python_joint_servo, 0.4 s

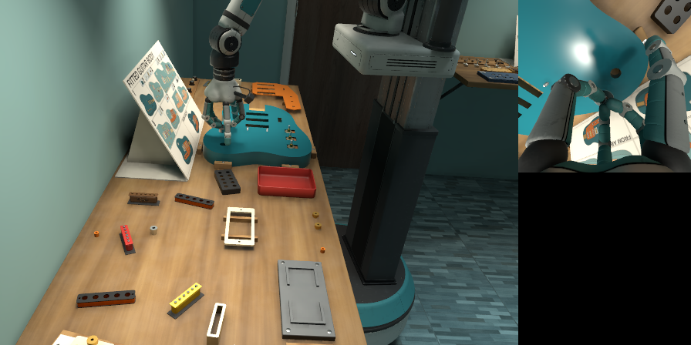R joints -21 46 104 -1 30 33, 544 188 82, 0 -1 -100, 98 -18 0, 8, tips 0 -14 132, 89 -29 145, 7 8 133, -7 10 132, -89 -29 145. Torso joints 830. Base. Camera 602 1373 600, -13 -86 -49, -99 11 7
arm.servo_j([-0.374, 0.802, 1.813, -0.023, 0.528, 0.573])
arm.gripper.move(0.008)
arm.move_thumb(0.000, -0.014, 0.132)
arm.move_index(0.089, -0.029, 0.145)
arm.move_middle(0.007, 0.008, 0.133)
arm.move_ring(-0.007, 0.010, 0.132)
arm.move_little(-0.089, -0.029, 0.145)
torso.move(0.830)
base.move(0.000, 0.000, 0.000)

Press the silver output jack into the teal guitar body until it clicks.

arm.servo_j([-0.434, 0.839, 1.778, -0.008, 0.525, 0.619])
arm.gripper.move(0.000)
arm.move_thumb(0.000, -0.006, 0.126)
arm.move_index(0.089, -0.029, 0.146)
arm.move_middle(0.002, 0.004, 0.129)
arm.move_ring(-0.003, 0.001, 0.125)
arm.move_little(-0.089, -0.029, 0.146)
